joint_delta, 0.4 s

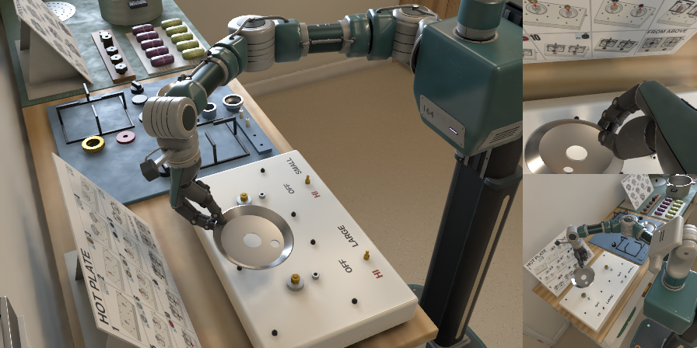R joints 91 22 -87 65 100 -94 88, 588 -8 1025, -54 50 -67, 48 -47 -74, 0, tips 16 39 124, 24 53 124, 7 53 125, -10 43 56, -22 42 51. Torso joints 711. Base. Camera 825 701 1767, -32 -69 -65, -90 43 -2

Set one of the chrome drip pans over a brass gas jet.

R510385490433496488390500t501517493i498495498m499494497r500499500l500500500 T499 B500500500
